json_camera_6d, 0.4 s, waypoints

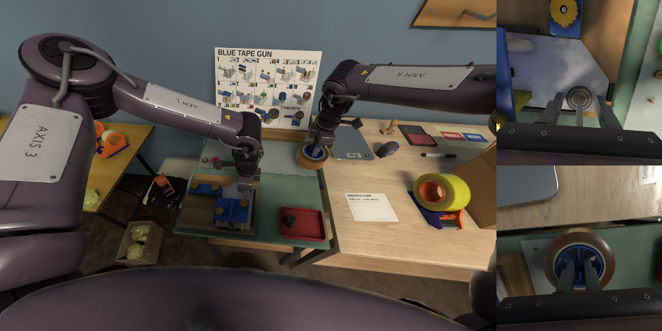R 253 -56 637, 0 60 80, -10 79 -60, 15. L -5 84 614, 0 60 80, 10 -79 60, 52. Base. Head 6 53. Camera 1438, 0 -60 -80
{"right": {"position": [0.253, -0.056, 0.637], "rotation": [0.995, 0.079, -0.059, -0.098, 0.792, -0.602], "gripper": 0.015}, "left": {"position": [-0.005, 0.084, 0.614], "rotation": [-0.995, -0.080, 0.058, 0.098, -0.794, 0.600], "gripper": 0.052}, "base": [0.000, 0.000, 0.000], "head": [0.099, 0.918]}

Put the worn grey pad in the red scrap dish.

{"right": {"position": [0.253, -0.056, 0.636], "rotation": [0.995, 0.079, -0.058, -0.098, 0.792, -0.602], "gripper": 0.009}, "left": {"position": [-0.005, 0.085, 0.616], "rotation": [-0.995, -0.079, 0.059, 0.099, -0.794, 0.599], "gripper": 0.035}, "base": [0.000, 0.000, 0.000], "head": [0.101, 0.918]}
